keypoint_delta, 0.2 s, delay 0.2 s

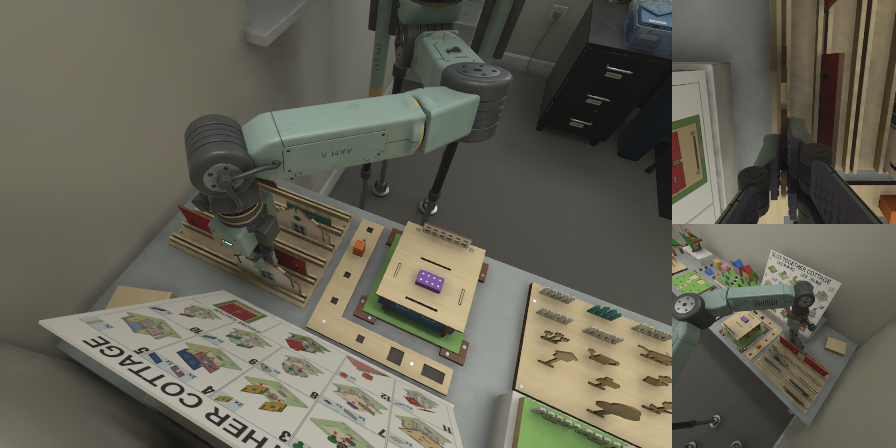R -132 511 267, 0 100 -1, 44 0 90, 3. Base. Camera 621, 0 83 55, 100 1 0

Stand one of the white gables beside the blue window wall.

R575458477501499504497499496 B500500500
